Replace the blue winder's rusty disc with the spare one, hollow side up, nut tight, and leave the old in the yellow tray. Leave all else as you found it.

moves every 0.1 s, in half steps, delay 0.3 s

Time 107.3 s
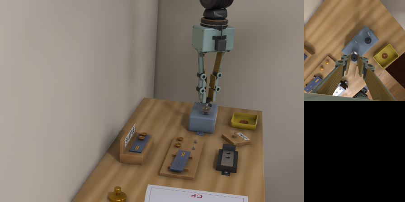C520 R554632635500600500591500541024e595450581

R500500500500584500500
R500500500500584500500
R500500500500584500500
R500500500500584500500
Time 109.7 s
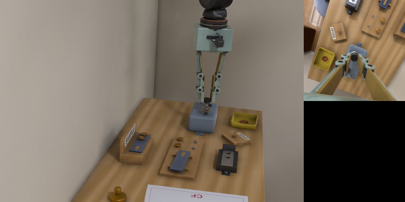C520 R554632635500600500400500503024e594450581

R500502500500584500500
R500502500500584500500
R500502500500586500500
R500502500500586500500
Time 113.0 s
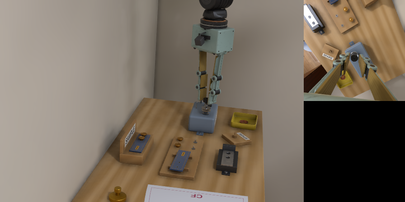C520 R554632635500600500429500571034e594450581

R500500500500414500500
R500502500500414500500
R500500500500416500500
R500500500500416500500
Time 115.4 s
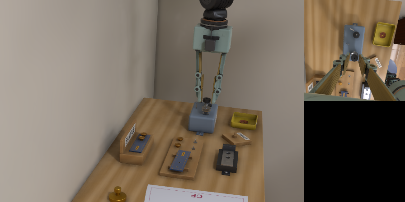C520 R554632635500600500599500483034e595450582

R500500500500450500500
R500500500
R500500500500498500500
R500500500500500500484
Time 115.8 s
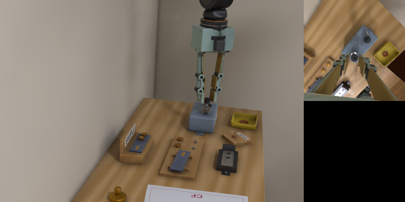C520 R554632635500600500592500540034e594450582

R500500500
hold
hold
hold
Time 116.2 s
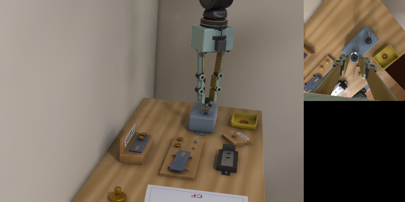C520 R554632635500600500590500543034e594450582

hold
hold
R500500500500500500490
hold
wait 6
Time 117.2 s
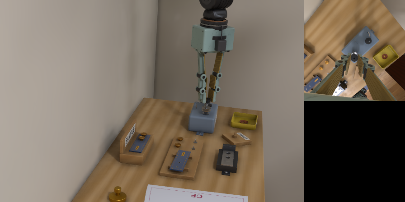C520 R554632635500600500590500543025e594450582

R500500500500536500500
R500500500500570500500
R500500500500586500500
R500500500500584500500
R500500500500584500500
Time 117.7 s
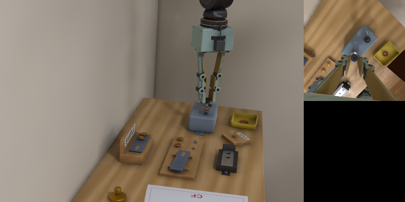C520 R554632635500600500596500527024e594450582

R500500500500584500500
R500500500500586500500
R500500500500586500500
R500500500500586500500
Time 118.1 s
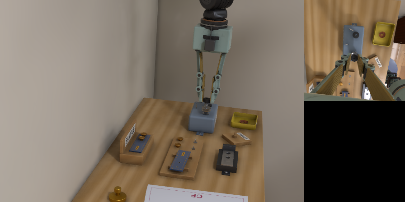C520 R554632635500600500594500466024e595450582

R500500500500584500500
R500500500500584500500
R500500500500586500500
R500502500500586500500
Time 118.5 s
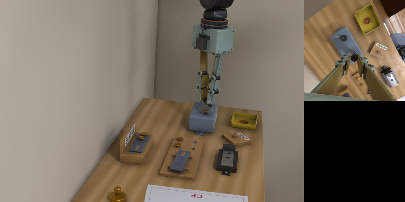C520 R554632635500600500556500417024e595450582

R500502500500586500500
R500502500500584500500
R500502500500584500500
R500502500500586500500
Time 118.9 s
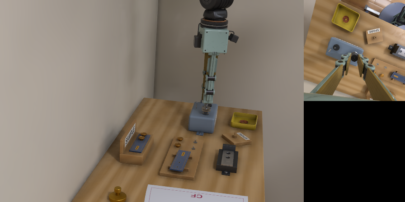C520 R554632635500600500497500400024e595450582

R500502500500586500500
R500502500500586500500
R500502500500584500500
R500502500500584500500
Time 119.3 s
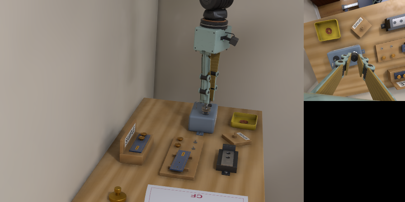C520 R554632635500600500438500421024e594450581

R500502500500586500500
R500502500500586500500
R500502500500586500500
R500502500500584500500
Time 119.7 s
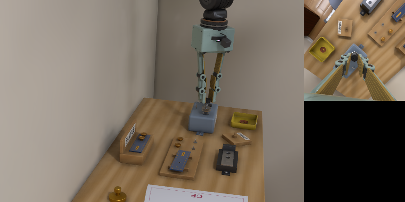C520 R554632635500600500404500472024e594450581

R500502500500584500500
R500502500500586500500
R500502500500586500500
R500502500500584500500
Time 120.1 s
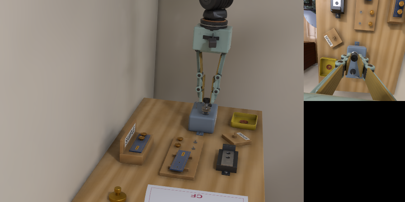C520 R554632635500600500406500533024e594450581

R500502500500584500500
R500502500500584500500
R500502500500586500500
R500502500500586500500
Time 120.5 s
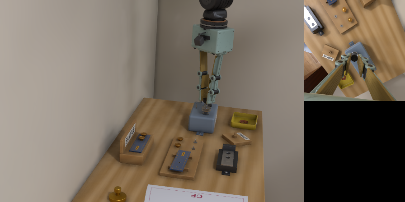C520 R554632635500600500443500582024e594450582

R500502500500586500500
R500502500500584500500
R500502500500584500500
R500502500500584500500
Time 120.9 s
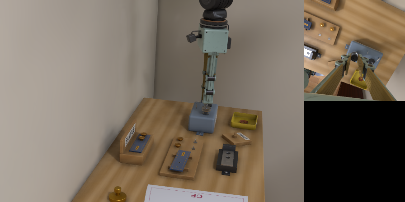C520 R554632635500600500503500600024e594450582

R500502500500566500500
R500502500500534500500
hold
hold
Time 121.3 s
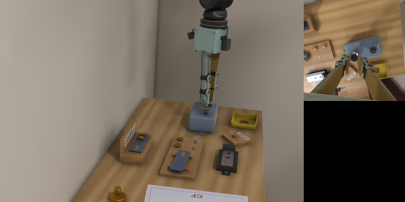C520 R554632635500600500559500580024e594450582

R500502500500498500510
R500502500500498500509
hold
hold
hold
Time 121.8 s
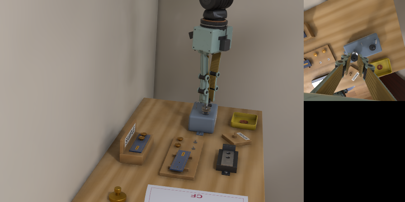C520 R554632635500600500566500575024e594450582

hold
R500500500500494500500
R500500500500466500500
R500500500500434500500
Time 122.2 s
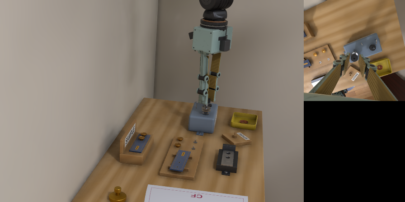C520 R554632635500600500566500575034e594450582

R500500500500416500500
R500500500501414502500
R500500500501414502500
R500500500500416500500
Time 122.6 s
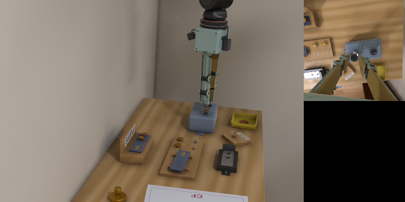C520 R554632635500600500539500592034e594450582

R500500500500416500500
R500500500500414500500
R500498500500414500500
R498500501500416500500
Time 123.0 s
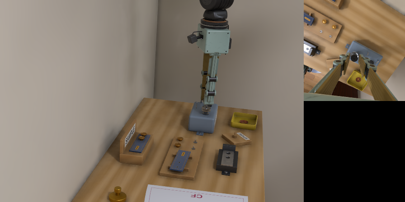C520 R554632635500600500478500597034e594450582

R500500500500416500500
R502500499500416500500
R500500500500414500500
R500500500500414500500
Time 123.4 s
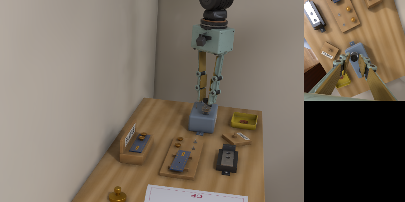C520 R554632635500600500425500566034e594450582

R500500500500414500500
R500500500500416500500
R500500500500416500500
R500500500500416500500
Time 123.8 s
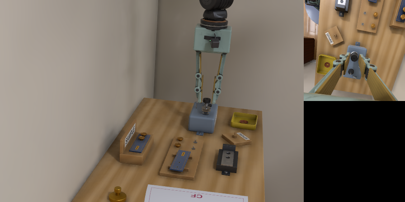C520 R554632635500600500400500509034e594450582

R500500500500416500500
R500500500500416500500
R500500500500414500500
R500500500500414500500
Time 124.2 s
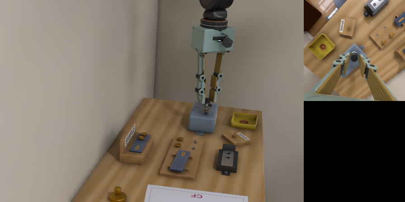C520 R554632635500600500414500449034e594450582

R500500500501416502500
R500502500501416502500
R500500500500414500500
R500500500500414500500
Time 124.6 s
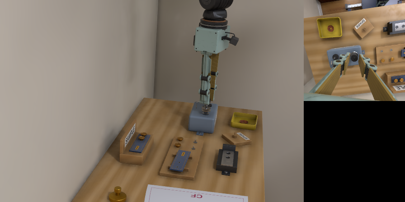C520 R554632635500600500460500408034e594450582

R500500500500416500500
R500500500500416500500
R498500501502414499500
R500500500500414500500
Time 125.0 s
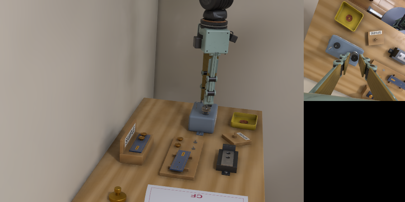C520 R554632635500600500522500402034e594450582

R502500499500416500500
R500500500500416500500
R500500500500416500500
R500500500500416500500
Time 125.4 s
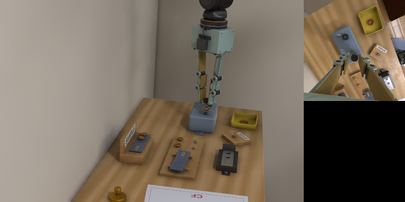C520 R554632635500600500575500434034e594450582

R500500500500416500500
R500500500500414500500
R500500500500414500500
R500500500500434500500
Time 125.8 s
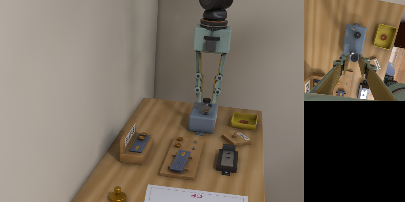C520 R554632635500600500599500490034e594450582

R500500500500468500500
R500500500500492500500
hold
R500500500500500500484
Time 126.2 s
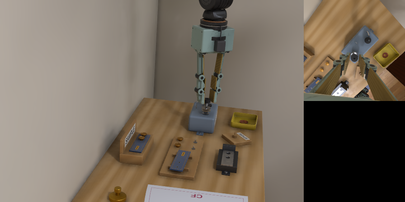C520 R554632635500600500591500541034e594450582

hold
hold
hold
hold
hold
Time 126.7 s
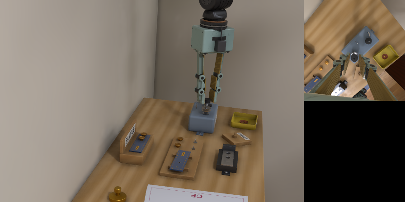C520 R554632635500600500590500543033e594450582

hold
R500500500500502500490
hold
hold
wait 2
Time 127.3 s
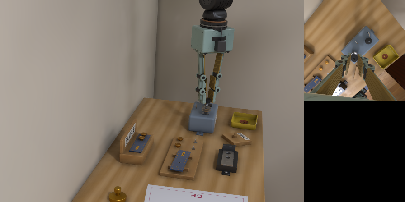C520 R554632635500600500591500542025e594450582

R500500500500534500500
R500500500500568500500
R500500500500584500500
R500500500500586500500
R500500500500586500500
